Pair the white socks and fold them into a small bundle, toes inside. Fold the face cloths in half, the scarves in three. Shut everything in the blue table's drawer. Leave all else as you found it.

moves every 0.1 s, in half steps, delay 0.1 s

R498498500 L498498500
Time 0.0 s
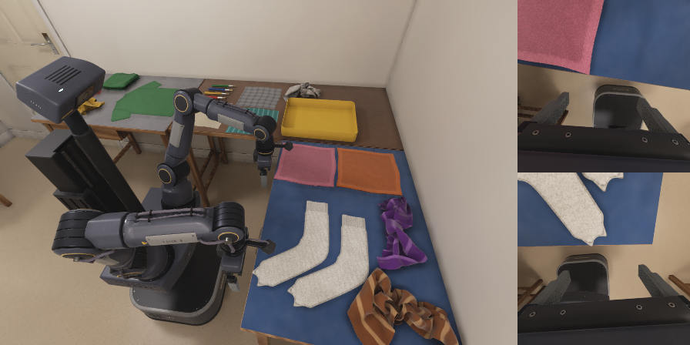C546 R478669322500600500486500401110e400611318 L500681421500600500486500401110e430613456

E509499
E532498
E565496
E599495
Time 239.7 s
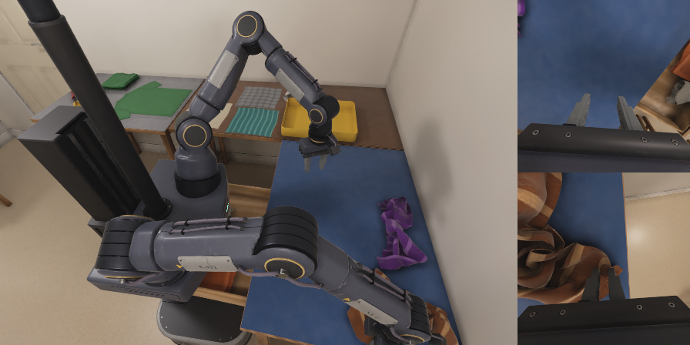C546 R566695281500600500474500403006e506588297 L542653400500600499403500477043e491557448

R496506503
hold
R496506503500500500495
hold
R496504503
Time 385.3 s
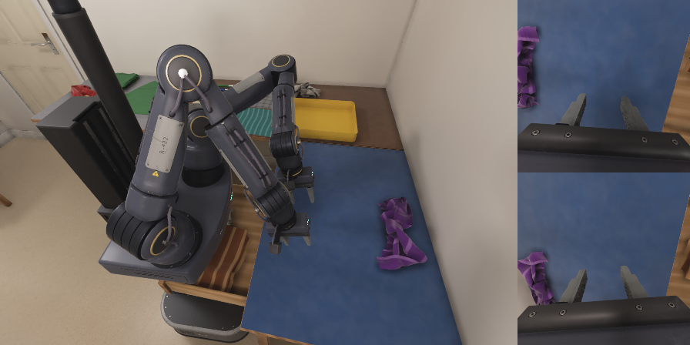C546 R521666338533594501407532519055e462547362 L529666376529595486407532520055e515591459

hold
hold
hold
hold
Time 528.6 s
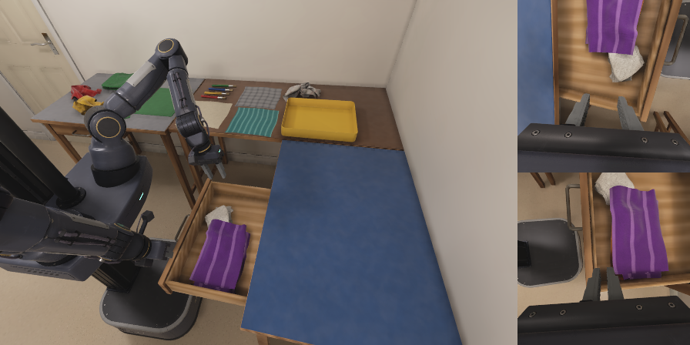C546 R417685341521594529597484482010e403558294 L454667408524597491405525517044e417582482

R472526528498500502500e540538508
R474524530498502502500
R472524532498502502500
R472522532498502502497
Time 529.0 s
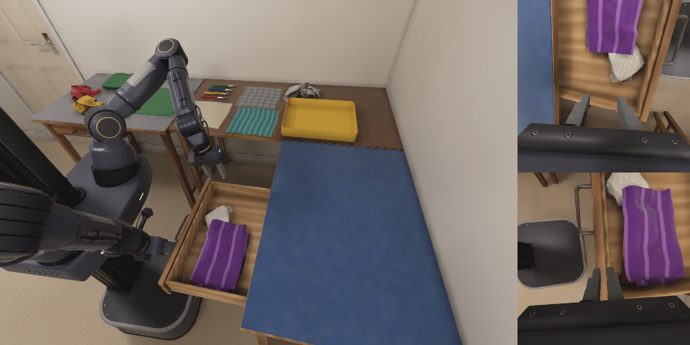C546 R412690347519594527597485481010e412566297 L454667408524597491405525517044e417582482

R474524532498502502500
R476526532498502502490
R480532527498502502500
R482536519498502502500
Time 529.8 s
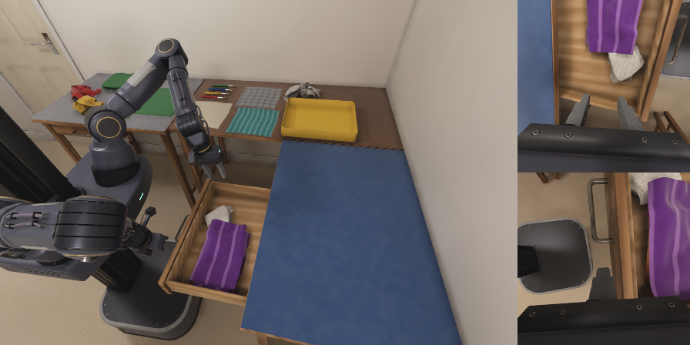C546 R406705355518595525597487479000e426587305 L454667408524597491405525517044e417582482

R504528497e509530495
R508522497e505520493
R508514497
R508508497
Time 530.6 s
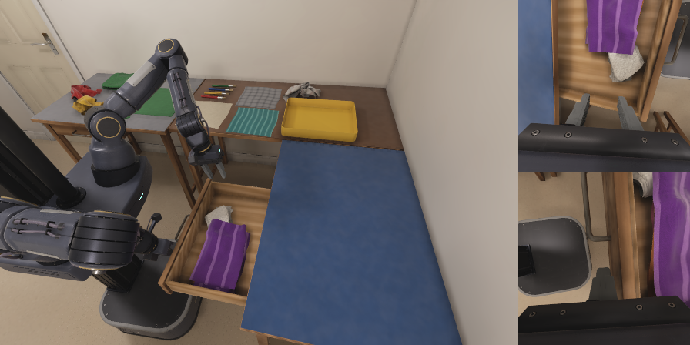C546 R408711355518595525597487479000e427593304 L454667408524597491405525517044e417582482

hold
hold
R504498497
R508498497500500498500
R514498496499500494500
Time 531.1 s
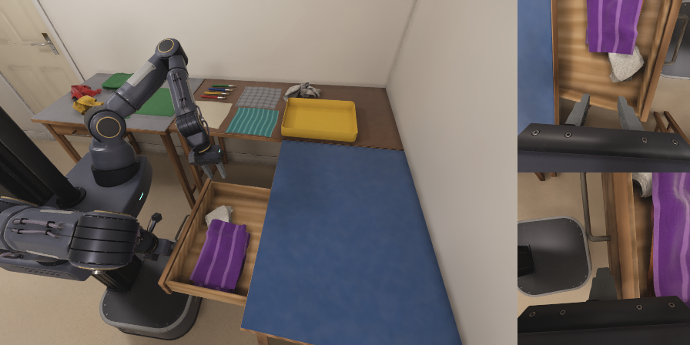C546 R409711355518595524597487479000e427592304 L454667408524597491405525517044e417582482

R520500495499500492500
R525500492497500490500
R533500491496500488500
R549500487496502484500
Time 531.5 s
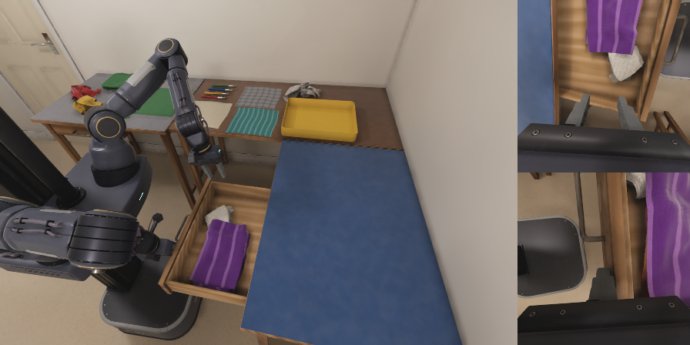C546 R412711354523595523596482480000e427592304 L454667408524597491405525517044e417582482

R559500486495502482500e497500490
R561500485495502477500e501506492
R564500485492502471500e504516499
R562500485491502469500e507522505
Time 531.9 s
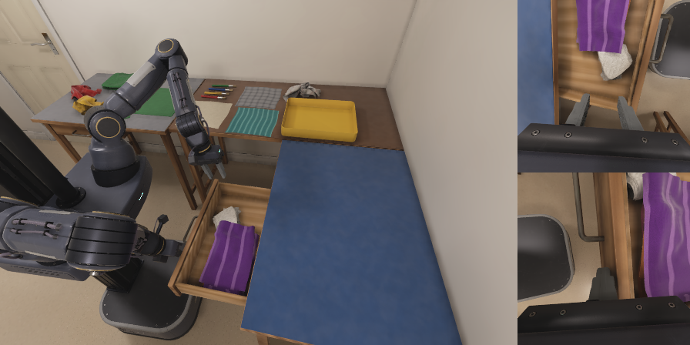C546 R422711352535592520593469480000e427594303 L454667408524597491405525517044e417582482

R564502485491502467500
R562502485491502469500
R562502483491502469500
R564504483491502469500
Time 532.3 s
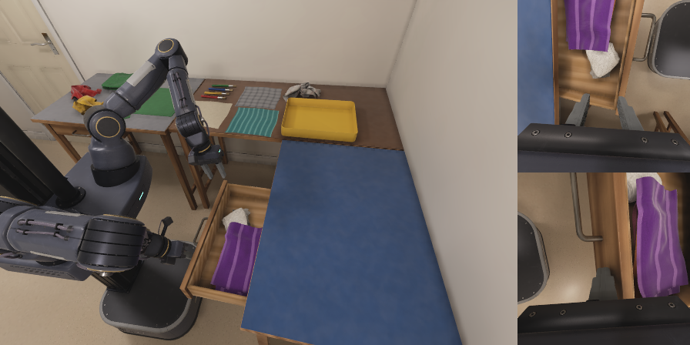C546 R432711350552584515585451481000e429598305 L454667408524597491405525517044e417582482

R566504482490502469500e507530509
R566504482490502471500e506530511
R566504482490504471500e505534509
R566506482490504471500e508530511
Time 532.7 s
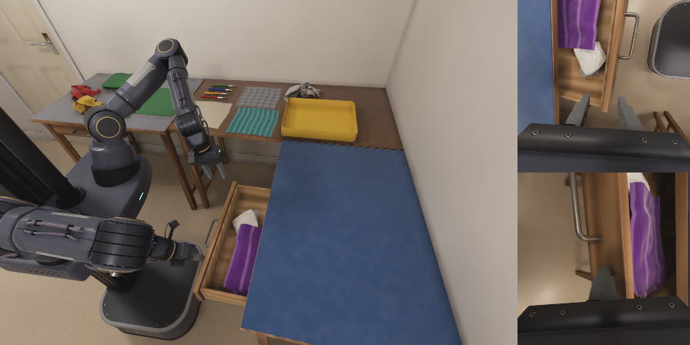C546 R444712347568573510573434484000e430604307 L454667408524597490405525517044e417582482

R566506482492504471500
R564506483492504473500
R564506483493504477500
R564506483493504479500
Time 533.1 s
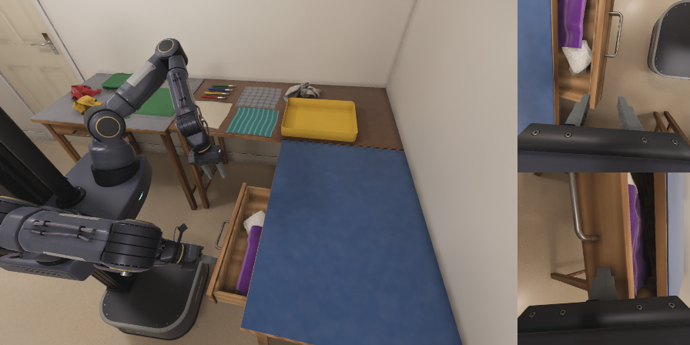C546 R455712345580560505560421487000e431610310 L454667408524597491405525517044e417582482

R564506483493504481500
R562506483493502481500e502522502
R562506483493502483500e498526502
R560506483493504483500e500524502
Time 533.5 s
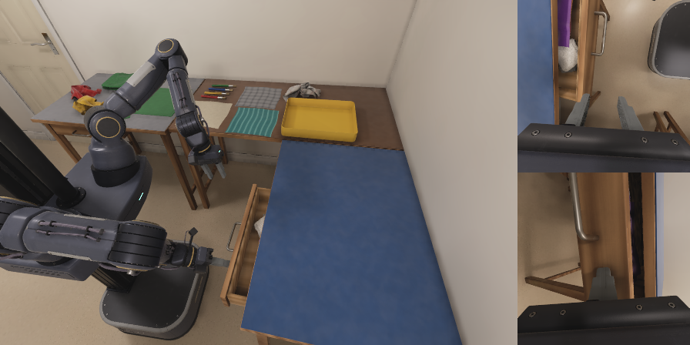C546 R467713342588548501548413490000e432615311 L454667408524597490405525517044e417582482

R560504481493504483500e501520506
R560504481496502486500
R560504483499502492500
R554504484499502496500
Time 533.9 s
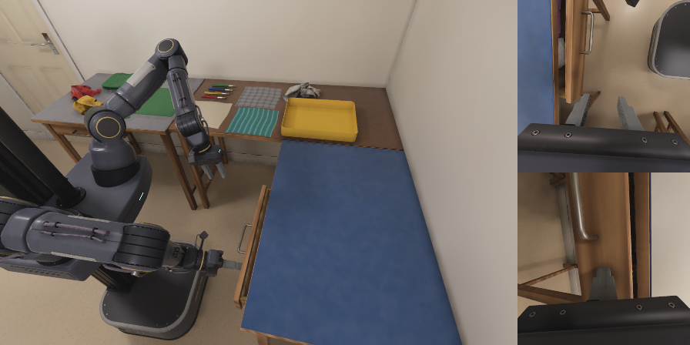C546 R478713340592539499538408492000e432618312 L454667408524597490405525517044e417582482

R546504485499500496500
R538504486
R533504487500502498500
R529504488
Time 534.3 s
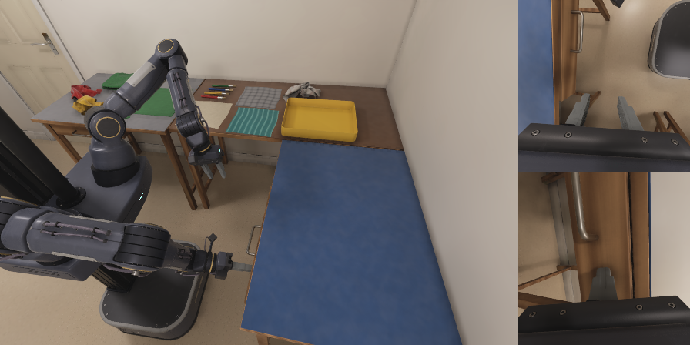C546 R485713338593536499536407492000e432618313 L454667408524597491405525517044e417582482

R523502491
hold
R509502493
hold
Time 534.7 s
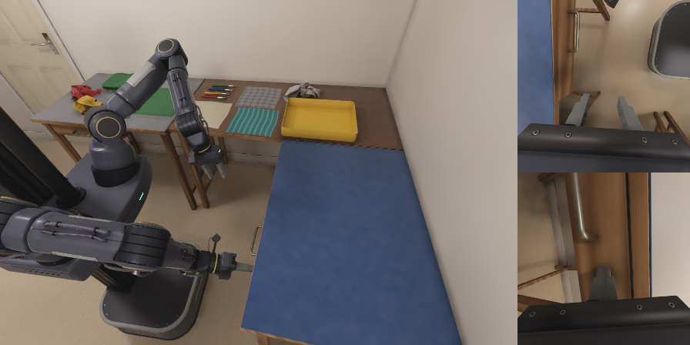C546 R487713338593536498536407492000e432618313 L454667408524597490405525517044e417582482

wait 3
R509502493
R513502492
R517502491
R519502491
R517502491
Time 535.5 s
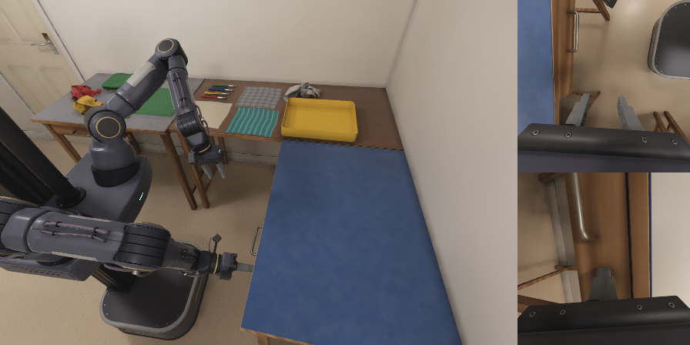C546 R488713338593536498536407492000e432618313 L454667408524597491405525517044e417582482

R517502491
R515502492
R515502492
R515502492
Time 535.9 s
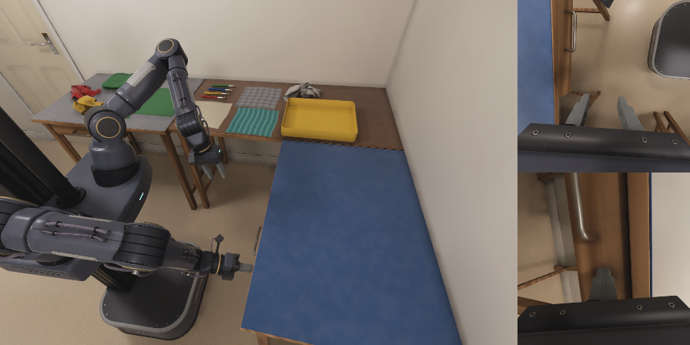C546 R490713337593536498536407492000e432618313 L454667408524597490405525517044e417582482

R515502492
R515502492
R515502492
R515502492
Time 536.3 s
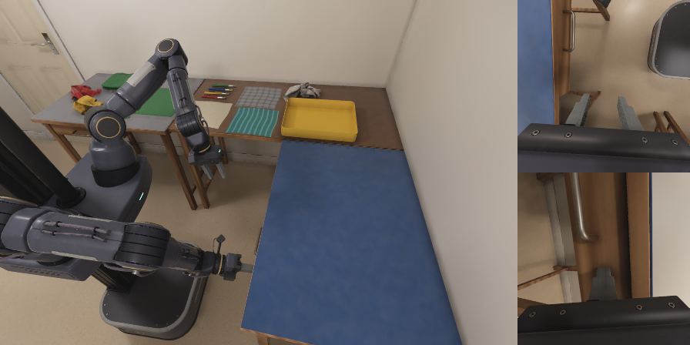C546 R492713337593536498536407492000e432618313 L454667408524597490405525517044e417582482

R515502492
R515502492e499508494
R515502492
R519502489
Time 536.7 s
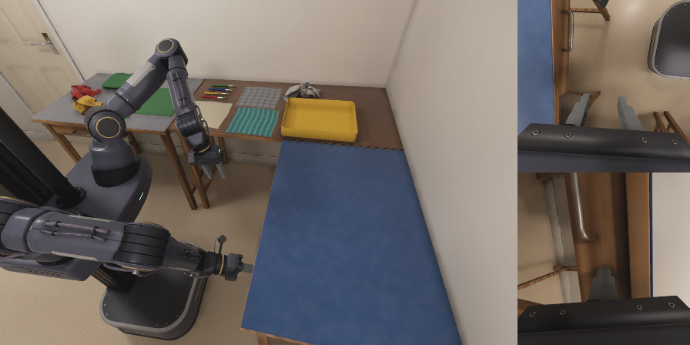C546 R492713337593536498536407492000e432618312 L454667408524597490405525517044e417582482

R521502489
R500500498500500500500
R499502496
hold
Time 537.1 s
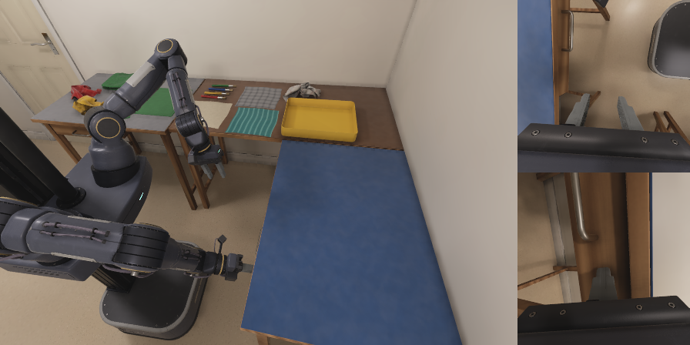C546 R492713337593536498536407492000e432618312 L454667408523597491405525517044e417582482

hold
hold
hold
R492502497 L498498498500500500503
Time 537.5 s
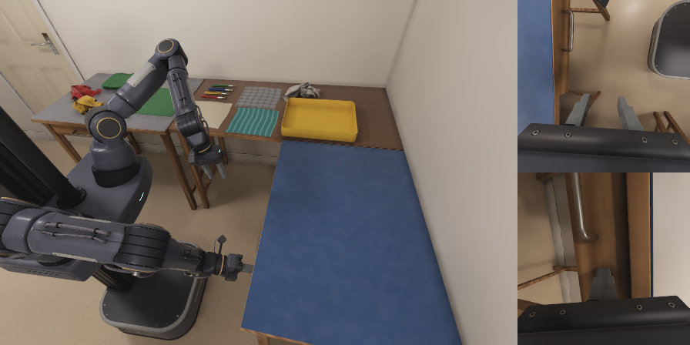C546 R492713337593536498536407492000e432618312 L454667408524597491405525517044e416582482

R482502501 L498498498500500500507
R467498507
R457494510500500500512 L498498500500500500517
R447492508500500502500
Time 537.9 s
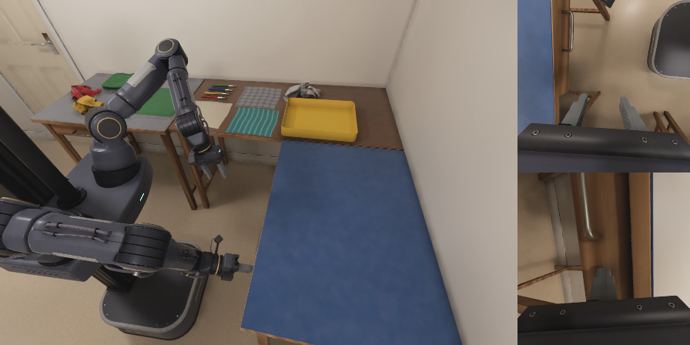C546 R487713338593536498536407492000e432618313 L454667408523597490405525517061e416582482

R440488507501500506533 L498500498500500500510
R437482501502502512500e500474484 L498500498
R439476497504502514534 L498500498500500500511
R440472490504500516500
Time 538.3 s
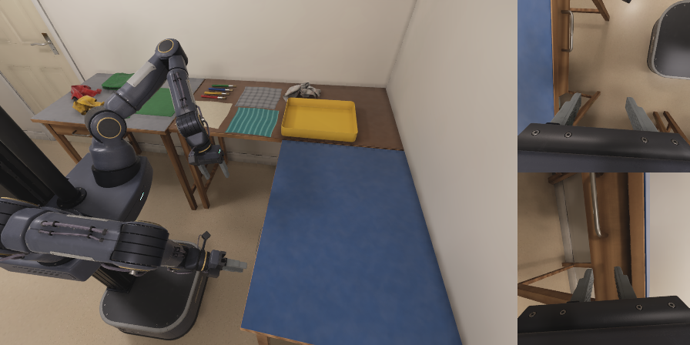C546 R474710338590543498543410491047e432613310 L454667408523597490405525517083e416582482

R444468490504500516524 L498498498500500500508
R444466488505500518500
R443464486505500518520 L498498500500500498508
R447464485505498520500
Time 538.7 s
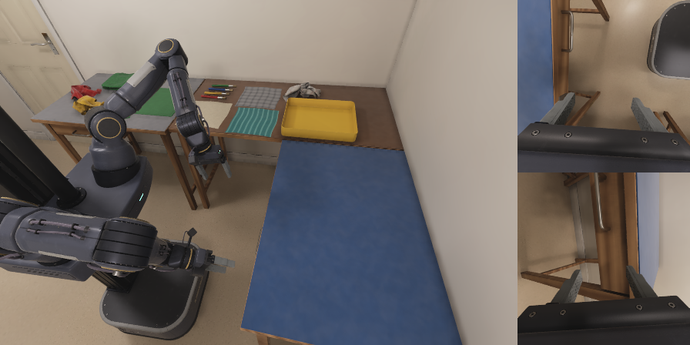C546 R463703336584554500553416488084e430601306 L454667408524597490405525517099e416582482

R451462485505498520515 L498498500500500500505
R457462484505500518500e473438469
R463466485504500514507e474446471 L498498498500500500504
R472472486504498512500
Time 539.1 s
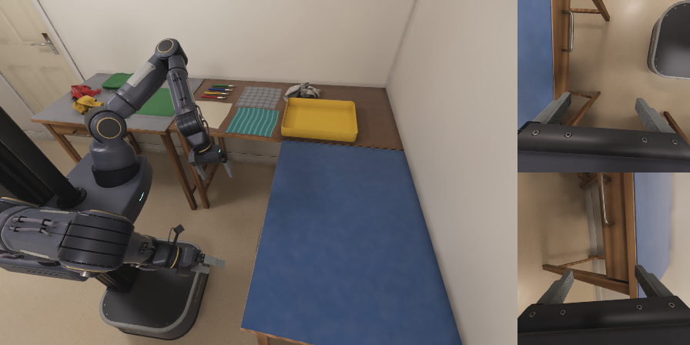C546 R453695333577564502564424486106e425588300 L454667408523597490405525517108e416582483

R478476487503498510504
R482480490503500508500
R487486494 L498500500
R493492497500500502500
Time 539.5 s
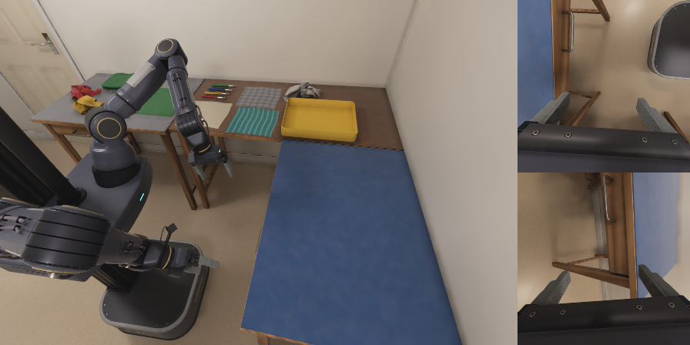C546 R450691331573568504568428485110e421581298 L454667408524597490405525517108e416582483

hold
hold
hold
hold
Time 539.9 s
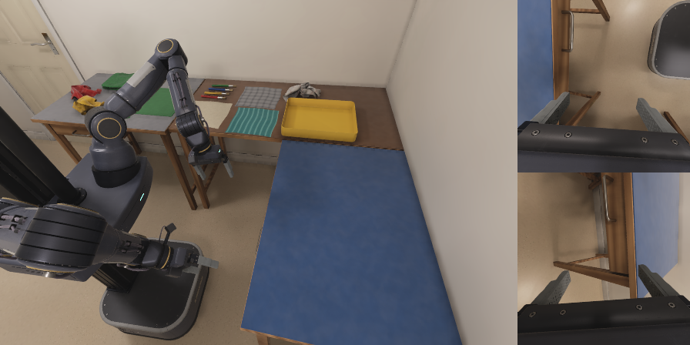C546 R450691331573569504568428485110e420580298 L454667408523597490405525517108e416582483

hold
hold
hold
hold
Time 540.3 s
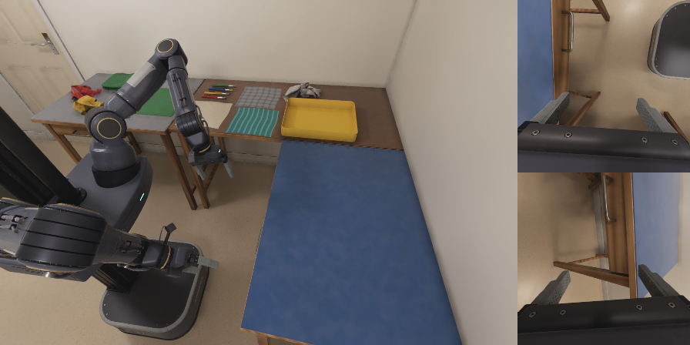C546 R450691331573568504568428485110e420580298 L454667408523597490405525517108e416582483

hold
hold
hold
hold
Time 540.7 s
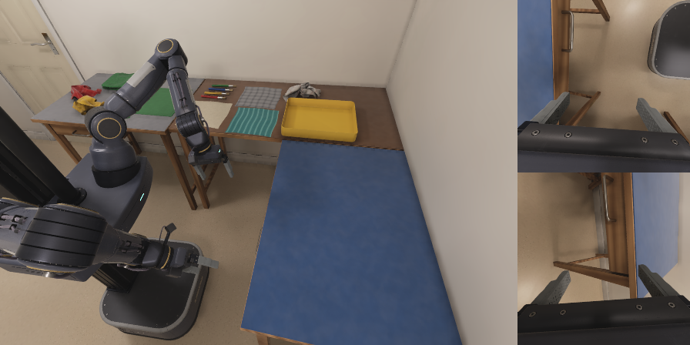C546 R450691331573568504568428485110e420580298 L454667408523597490405525517108e416582483

done
